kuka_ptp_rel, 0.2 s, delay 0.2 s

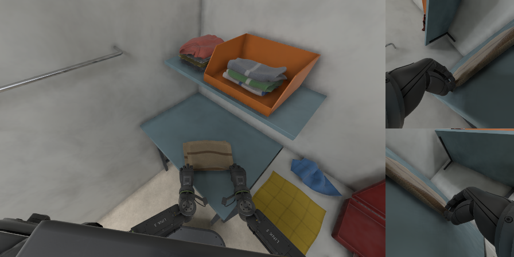R joints -11 28 -37 95 -84 -31 109, 437 -151 804, 64 7 -76, 76 7 65, 2, tips 14 37 102, 18 51 105, 4 51 105, -11 46 103, -24 48 92. L joints -6 14 -53 89 -80 -59 100, 413 59 802, 64 9 -76, -75 -10 -65, 0, tips 14 -38 102, 18 -51 105, 4 -49 105, -11 -44 102, -23 -46 91. Torso joints 822. Base. Head 7 50. Camera 127 9 1487, 63 8 -77, 12 -99 0

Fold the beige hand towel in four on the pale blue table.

R: PTP_REL {A1 0.23, A2 -0.10, A3 0.12, A4 0.03, A5 0.53, A6 0.20, A7 -0.54}
R: GRIP(0.0)
R: SET_thumb({thumb_x -1.3, thumb_y -13.7, thumb_z 4.8})
R: SET_index({index_x -0.3, index_y 7.6, index_z 2.4})
R: SET_middle({middle_x -0.2, middle_y 5.1, middle_z 1.2})
R: SET_ring({ring_x 0.0, ring_y 4.4, ring_z 0.0})
R: SET_little({little_x -0.1, little_y 4.4, little_z 0.0})
L: PTP_REL {A1 0.14, A2 0.13, A3 0.21, A4 0.22, A5 0.32, A6 0.21, A7 -0.27}
L: SET_thumb({thumb_x -1.7, thumb_y 14.5, thumb_z 4.8})
L: SET_index({index_x 0.4, index_y -7.8, index_z 2.2})
L: SET_middle({middle_x -0.5, middle_y -5.3, middle_z 0.9})
L: SET_ring({ring_x 0.0, ring_y -6.1, ring_z 0.0})
L: SET_little({little_x -0.1, little_y -6.0, little_z 1.0})
